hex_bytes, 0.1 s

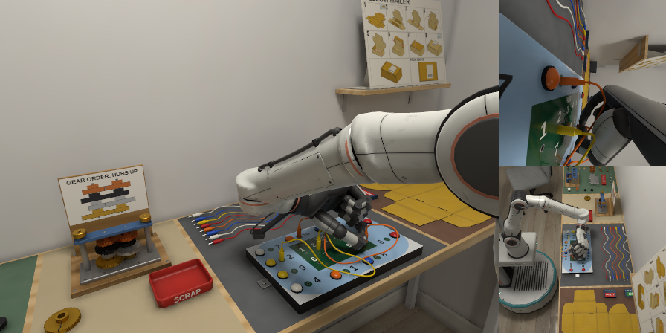R 259 376 599, 77 56 -30, 44 -13 89, 0, tips 24 55 154, 29 78 157, 9 64 90, -14 61 80, -31 59 73. Base. Camera 419, -1 31 95, 100 3 0

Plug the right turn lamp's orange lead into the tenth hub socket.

8177F7812800800800FFF8008008008007F47F6800800800800800800800800800800800800
